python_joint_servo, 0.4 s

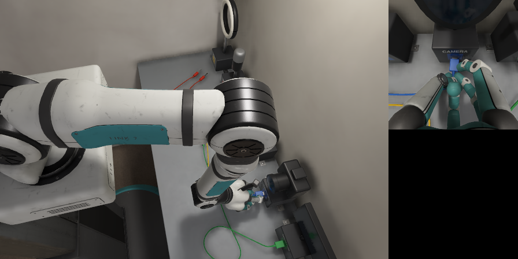R joints 14 81 110 -13 -58 141, 549 -77 42, 73 0 -68, -55 -58 -59, 15, tips 0 17 124, 24 -7 147, 6 7 147, 13 -17 91, -9 -3 147. Torso joints 956. Base. Camera 291 -268 936, 11 49 -87, 97 -23 0
arm.servo_j([0.251, 1.417, 1.921, -0.221, -1.010, 2.463])
arm.gripper.move(0.015)
arm.move_thumb(0.000, 0.017, 0.124)
arm.move_index(0.024, -0.007, 0.147)
arm.move_middle(0.006, 0.007, 0.147)
arm.move_ring(0.013, -0.017, 0.091)
arm.move_little(-0.009, -0.003, 0.147)
torso.move(0.956)
base.move(0.000, 0.000, 0.000)

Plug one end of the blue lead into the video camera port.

arm.servo_j([0.251, 1.414, 1.920, -0.222, -1.007, 2.464])
arm.gripper.move(0.018)
arm.move_thumb(0.000, 0.019, 0.121)
arm.move_index(0.023, -0.007, 0.147)
arm.move_middle(-0.009, -0.007, 0.134)
arm.move_ring(0.013, -0.017, 0.093)
arm.move_little(0.010, 0.004, 0.134)
